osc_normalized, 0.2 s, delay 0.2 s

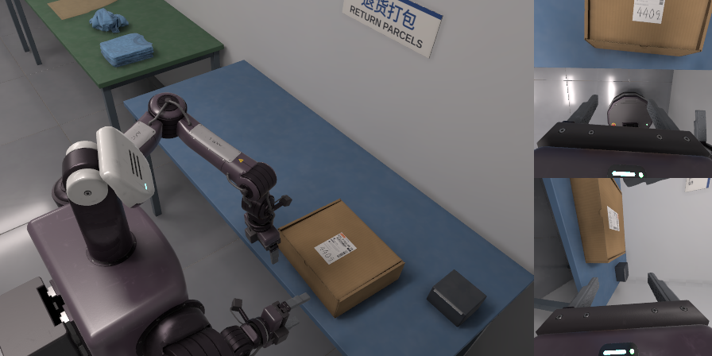R 418 -118 992, 97 -2 -26, 26 -1 97, 88. L 461 82 1012, 14 -1 -99, -9 -100 -1, 88. Base. Camera -40 -503 2042, 46 55 -70, 78 -62 4

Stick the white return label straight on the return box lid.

[-0.015, 0.001, 0.007, 0.000, 0.000, 0.000, -0.60, -0.015, 0.001, 0.007, 0.000, 0.000, 0.000, -0.61, 0.000, 0.000, 0.000]
